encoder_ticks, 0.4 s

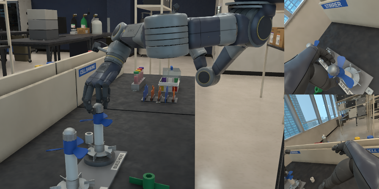R joints 8 43 6 98 62 -91 18, 535 -88 365, -2 85 -52, 94 19 27, 96, tips 15 -12 123, 21 106 124, 4 106 125, -13 107 122, -28 104 102. L joints 59 87 -94 99 54 -104 117, 471 374 182, 0 -1 -100, -18 -98 1, 39, tips 15 -19 124, 24 -74 125, 7 -74 125, -10 -40 66, -21 -39 60. Torso joints 603. Base. Camera 15 1046 438, 40 -88 -26, -91 -42 1
2145,2532,2121,3158,2750,1012,2255,96,15,-12,123,21,106,124,4,106,125,-13,107,122,-28,104,102,2716,3035,977,3179,2659,862,3383,39,15,-19,124,24,-74,125,7,-74,125,-10,-40,66,-21,-39,60,603,0,0,2048

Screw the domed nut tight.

2145,2531,2121,3159,2750,1012,2254,96,15,-12,123,21,106,124,4,106,125,-13,107,122,-28,104,102,2552,3155,835,2907,3032,801,3813,39,14,-19,124,24,-73,125,7,-74,125,-10,-40,65,-21,-39,59,605,0,0,2048
